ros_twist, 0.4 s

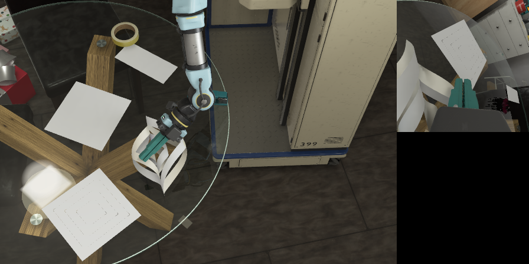R 757 -529 850, 48 -70 -53, -22 -68 70, 1. Camera 1550 -395 2256, -53 2 -85, 4 100 0

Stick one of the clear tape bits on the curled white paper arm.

twist: {linear: {x: -0.001, y: -0.003, z: -0.027}, angular: {x: 0.00, y: 0.01, z: 0.00}}
gripper: {position: 0.016}
